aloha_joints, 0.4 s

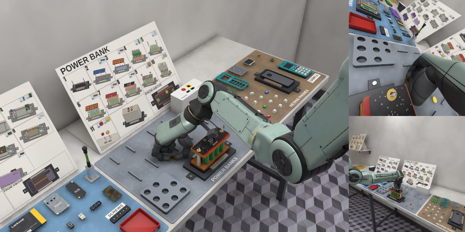R joints 11 15 71 35 -72 -72, 606 22 820, 0 0 -100, 58 81 0, 3, tips 22 39 129, 24 71 130, 8 52 90, -13 49 80. Torso joints 780. Base. Camera -53 497 1665, 62 -46 -64, -62 -79 -3
[0.189, 0.262, 1.235, 0.617, -1.257, -1.263, 0.03, 0.022, 0.039, 0.129, 0.024, 0.071, 0.130, 0.008, 0.052, 0.090, -0.013, 0.049, 0.080, 0.780, 0.000, 0.000, 0.000]

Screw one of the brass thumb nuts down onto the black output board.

[0.189, 0.260, 1.244, 0.616, -1.263, -1.259, 0.00, 0.023, 0.042, 0.127, 0.025, 0.066, 0.129, 0.008, 0.053, 0.083, -0.013, 0.049, 0.074, 0.780, 0.000, 0.000, 0.000]
